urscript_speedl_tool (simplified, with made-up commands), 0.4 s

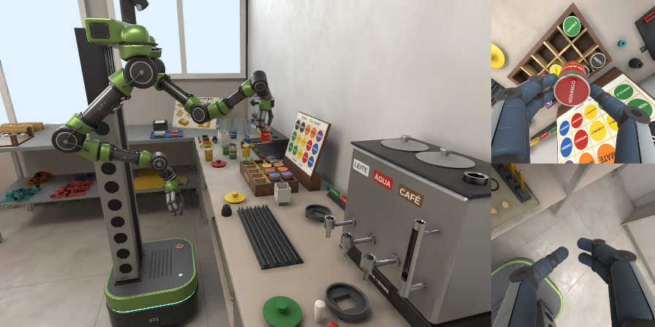R -292 618 1099, 27 78 -56, -32 -48 -82, 12, tips 0 -15 146, 12 14 147, -12 14 147. L 101 310 1412, 0 100 0, 55 0 84, 40, tips 0 29 145, 12 -29 147, -12 -29 147. Base. Camera 1358, 0 34 94, 100 0 0

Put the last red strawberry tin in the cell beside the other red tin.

right: speedl(in_tool([0.000, 0.000, 0.001, 0.00, 0.00, 0.00]), a=5)
right: rq_move(231)
right: set_thumb([0.000, 0.000, 0.000])
right: set_index([0.000, 0.000, 0.000])
right: set_middle([0.000, 0.000, 0.000])
left: speedl(in_tool([-0.092, -0.251, 0.080, -0.01, -0.01, 0.20]), a=5)
left: rq_move(204)
left: set_thumb([0.000, 0.000, 0.000])
left: set_index([0.000, 0.001, -0.004])
left: set_middle([0.000, 0.001, -0.004])
set_base([0.000, 0.000, 0.000])
